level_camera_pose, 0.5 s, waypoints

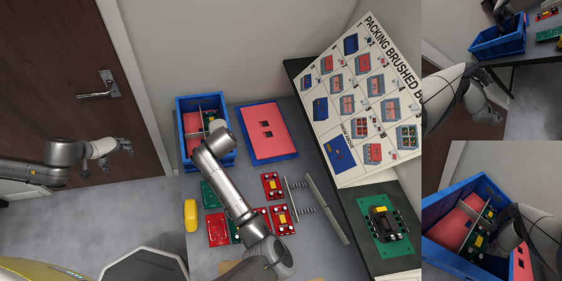R 29 869 479, 12 99 6, -14 -4 99, 21, tips 14 25 134, 17 77 135, 7 48 70, -11 46 61. L -332 866 388, 5 100 -4, -68 0 -74, 81, tips 11 -3 134, 25 -99 135, 7 -100 135, -12 -100 131. Base. Camera 1766, 0 88 48, 100 0 0
R507717370512599506486496599021t500500500i500500500m500500500r500500500 L417717347505600496432500426081t500500500i500500500m500500500r500500500 B500500500

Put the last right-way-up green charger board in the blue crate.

R512702350512599505485496599020t500501500i500499500m499500509r500498509 L417716347505600496432500427081t500501500
